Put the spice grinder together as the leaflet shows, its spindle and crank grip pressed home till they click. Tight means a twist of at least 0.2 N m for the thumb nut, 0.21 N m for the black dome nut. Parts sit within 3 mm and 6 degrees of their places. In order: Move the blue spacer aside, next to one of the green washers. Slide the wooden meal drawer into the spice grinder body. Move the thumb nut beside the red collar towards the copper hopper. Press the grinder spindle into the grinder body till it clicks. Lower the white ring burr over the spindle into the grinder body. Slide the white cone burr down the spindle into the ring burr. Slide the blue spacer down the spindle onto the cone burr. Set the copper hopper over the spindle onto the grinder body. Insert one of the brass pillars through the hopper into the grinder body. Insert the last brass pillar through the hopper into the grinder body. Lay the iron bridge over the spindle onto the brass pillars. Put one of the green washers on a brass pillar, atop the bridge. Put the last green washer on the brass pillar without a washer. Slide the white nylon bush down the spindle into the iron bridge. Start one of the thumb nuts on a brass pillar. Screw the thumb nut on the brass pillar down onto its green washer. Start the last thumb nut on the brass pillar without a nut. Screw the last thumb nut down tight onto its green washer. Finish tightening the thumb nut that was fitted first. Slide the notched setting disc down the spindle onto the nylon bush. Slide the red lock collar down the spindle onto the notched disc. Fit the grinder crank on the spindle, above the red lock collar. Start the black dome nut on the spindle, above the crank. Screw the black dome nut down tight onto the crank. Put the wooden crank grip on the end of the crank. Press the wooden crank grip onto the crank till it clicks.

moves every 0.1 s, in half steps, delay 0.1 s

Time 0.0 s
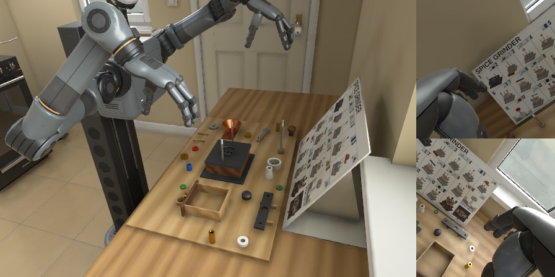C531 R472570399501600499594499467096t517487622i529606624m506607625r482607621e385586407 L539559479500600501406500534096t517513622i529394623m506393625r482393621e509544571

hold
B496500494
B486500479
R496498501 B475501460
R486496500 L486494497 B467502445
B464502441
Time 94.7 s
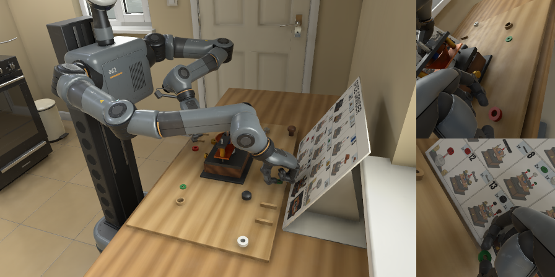C531 R540634417501600499599499514005t517530607i525559609m506544565r487541558e430593437 L475637480500600500453500588016t518476607i526431609m506456575r487460567e507589583

R459404519500514500500
R442414524501520501500
R428430530501526501500
R417442536503530500500
R410454540503534500500
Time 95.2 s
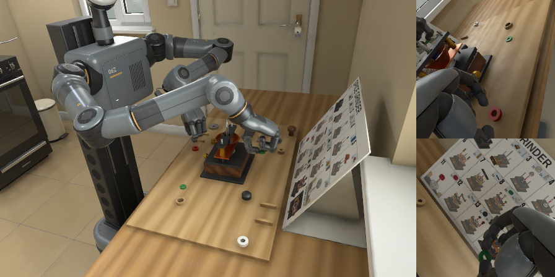C531 R524613424502600499600498494005t517530607i525559609m506544565r487541558e413592423 L475637480500600500453500588016t518476607i526431609m506456575r487460567e507589583

R408460542501536501500
R408464542501534501500
R414474539501532501500e443488478
R439502524500522503500e457498486
R469528514500512503500
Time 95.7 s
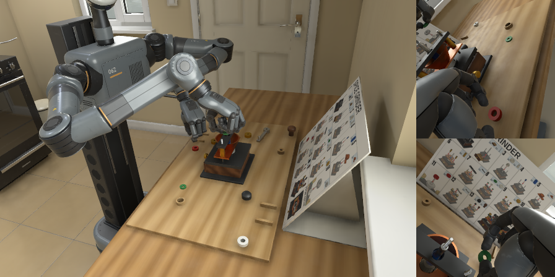C531 R502606434503600499594497466005t517530607i525559609m506544565r487541558e397591416 L475637480500600500453500588016t518476607i526431609m506456575r487460567e507589583

R490526504
hold
R500500500501500501500
hold
hold
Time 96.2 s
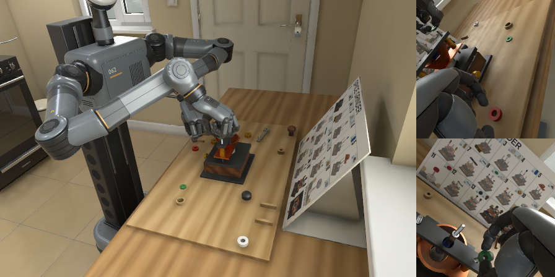C531 R500609435501600499593499463005t517530607i525559609m506544565r487541558e395593416 L475637480500600500453500588016t518476607i526431609m506456575r487460567e507589583

R503500500504500501500
R503502500511500503500
R503502500514500503500
R501502501514500503500
R501502501
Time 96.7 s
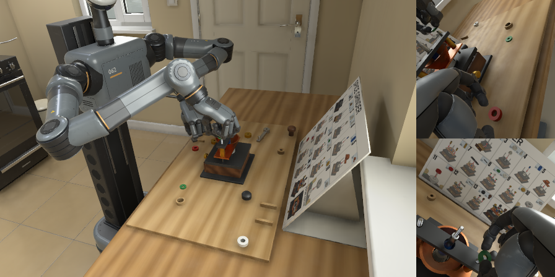C531 R501610435499600508593504464005t517530607i525559609m506544565r487541558e396594416 L475637480500600500453500588016t518476607i526431609m506456575r487460567e507589583

R500506500
R500510500
R500510500
R500508500
hold
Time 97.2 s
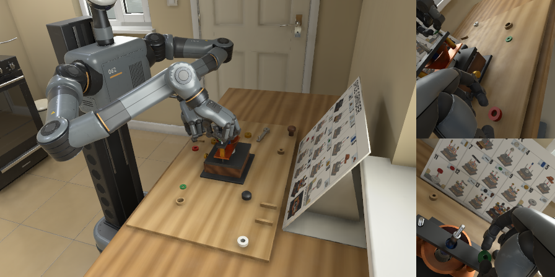C531 R501612435499600509593504464005t517530607i525559609m506544565r487541558e396595416 L475637480500600500453500588016t518476607i526431609m506456575r487460567e507589583

hold
hold
R500508500
R499516499
R499516501
R500508500
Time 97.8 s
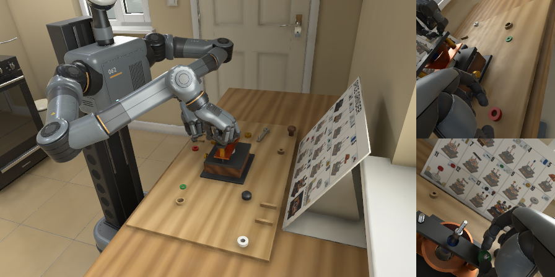C531 R501614435499600509593504464005t517530607i525559609m506544565r487541558e395595417 L475637480500600500453500588016t518476607i526431609m506456575r487460567e507589583

hold
hold
hold
Rt501502499i500498499 L498500473
R500498500t500500499i500499500 L495498442
Rt500499500i500501500 L491498415
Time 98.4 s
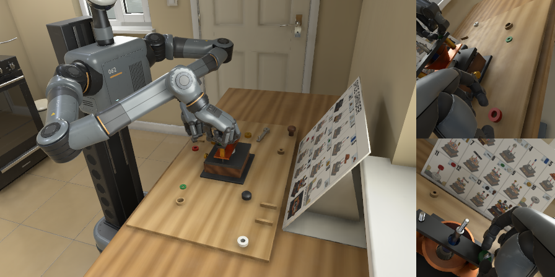C531 R501615435499600509593504464005t517530607i525559609m506544565r487541558e395596417 L475637478500600500453500588016t518476607i526431609m506456575r487460567e507589581

R499494499t500498500i500502500 L491496398
R499480496t500497501i500503500 L489496391e479498393
R498468484500498500500t500493501i501509500m500500504r500499504 L489496388e474494398
R498478453497496500500t500490500i501512500m500500506r500499506 L489496388e467492403
R497498424496494499500t501494500m500500506 L489496388
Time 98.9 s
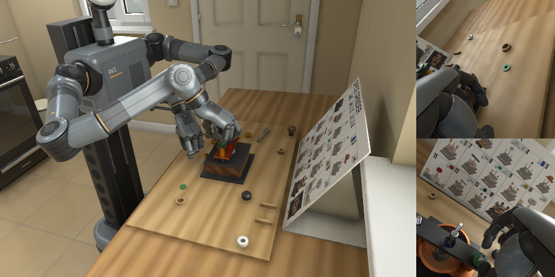C531 R501610432499600509593504465014t517524608i526566609m506544567r487541560e395593416 L472636449500600501453499588016t518476607i526431609m506456575r487460567e501589550

R495512408496492499500m500500506r500500504 L489498391
R495518402496492499500r500500503 L491504398
R495518405494492497500 L494522432
R495518405494492497500 L498538467
R495518405494492497500 L501528490
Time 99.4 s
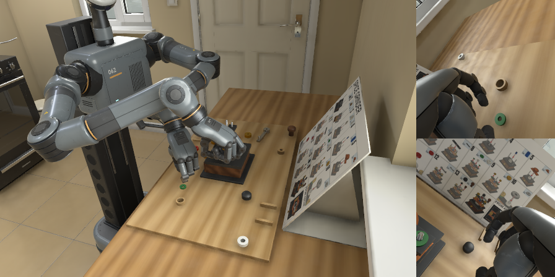C531 R500613410500600505596502471022t518520608i526573609m506544574r487540566e391593415 L470638426500600501453499588016t518476607i526431609m506456575r487460567e491589533

R496518407494492497500 L501510499
R495518405494492497500
R497518410496492499500
R497516424496494499500e516490501
R498510442496496499500
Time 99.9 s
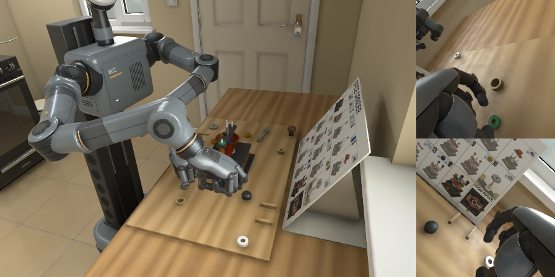C531 R499619382501600501598499479022t518520608i526573609m506544574r487540566e393592415 L470642424500600500453500588016t518476607i526431609m506456575r487460567e490591532

R497504469
hold
R500498500497500500500
hold
hold
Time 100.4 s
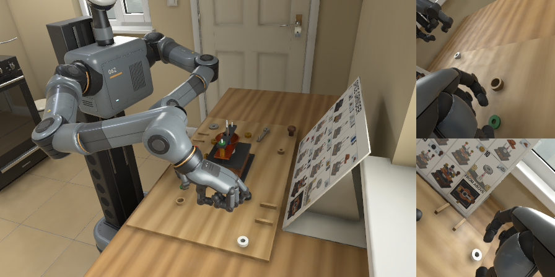C531 R499620376501600499598499480022t518520608i526573609m506544574r487540566e394592416 L470642424500600500453500588016t518476607i526431609m506456575r487460567e490591532

Rt500498503i500504505m500500504
Rt499490511i501514513m500503521
Rt499477515i502525514m500523542
Rt500473510i502526507m500555543
Rt500478503m500553527
